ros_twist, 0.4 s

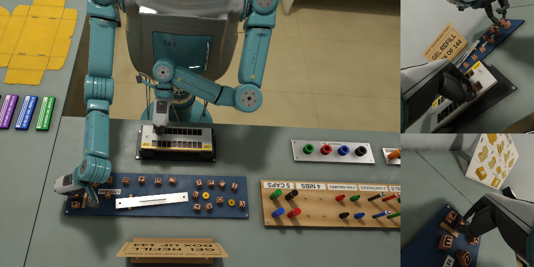R 592 -333 30, 0 0 -100, 0 -100 0, 10, tips 15 29 125, 15 64 126, 6 44 74. L 365 -65 82, 2 1 -100, -100 -1 -2, 9, tips 15 -30 124, 16 -63 126, 7 -45 63. Base. Camera 860 -15 1017, -46 9 -89, 0 100 10

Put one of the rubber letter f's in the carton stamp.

right_twist: {linear: {x: 0.001, y: -0.001, z: -0.010}, angular: {x: 0.00, y: 0.00, z: 0.00}}
right_gripper: {position: 0.000}
right_thumb: {thumb_x: 0.000, thumb_y: 0.009, thumb_z: -0.004}
right_index: {index_x: -0.001, index_y: -0.014, index_z: -0.004}
right_middle: {middle_x: 0.000, middle_y: 0.000, middle_z: -0.003}
left_twist: {linear: {x: 0.011, y: 0.004, z: 0.059}, angular: {x: 0.00, y: 0.00, z: -0.04}}
left_gripper: {position: 0.015}
left_thumb: {thumb_x: 0.000, thumb_y: 0.010, thumb_z: 0.000}
left_index: {index_x: -0.001, index_y: -0.012, index_z: -0.002}
left_middle: {middle_x: 0.000, middle_y: 0.003, middle_z: 0.018}
cmd_vel: {linear: {x: 0.000, y: 0.000}, angular: {z: 0.000}}
